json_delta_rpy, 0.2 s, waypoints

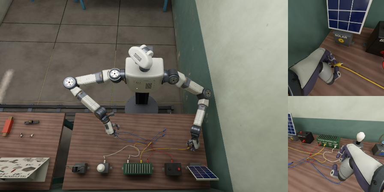R 461 -199 207, 2 61 -79, 100 -4 0, 12, tips 17 28 106, 18 66 107, 6 44 74, -10 40 66, -21 39 60. L 568 400 54, 14 -40 -90, -69 -69 20, 1, tips 18 -35 106, 19 -55 108, 6 -45 63, -10 -42 56, -22 -42 50. Base. Camera 735 -45 1518, -41 3 -91, 1 100 4

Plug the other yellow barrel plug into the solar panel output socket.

{"right": {"position": {"x": 0.0, "y": 0.1, "z": 0.0}, "grip": 0.13, "thumb": {"thumb_x": 0.0, "thumb_y": -0.1, "thumb_z": 0.0}, "index": {"index_x": 0.3, "index_y": 0.2, "index_z": 0.1}, "middle": {"middle_x": 0.0, "middle_y": -0.1, "middle_z": -0.5}, "ring": {"ring_x": -0.1, "ring_y": 0.0, "ring_z": -0.6}, "little": {"little_x": 0.6, "little_y": -0.1, "little_z": 0.0}}, "left": {"position": {"x": 15.9, "y": 9.6, "z": -4.0}, "rotation": {"roll": -0.2, "pitch": 0.7, "yaw": 10.0}, "grip": 0.00, "thumb": {"thumb_x": 1.0, "thumb_y": -10.3, "thumb_z": -5.5}, "index": {"index_x": 2.5, "index_y": 10.6, "index_z": -6.6}, "middle": {"middle_x": 0.0, "middle_y": 0.7, "middle_z": -0.3}, "ring": {"ring_x": -0.5, "ring_y": 0.5, "ring_z": 0.7}, "little": {"little_x": 0.5, "little_y": 0.4, "little_z": 0.2}}, "base": {"forward": 0.0, "left": 0.1, "turn_left": 0.0}}
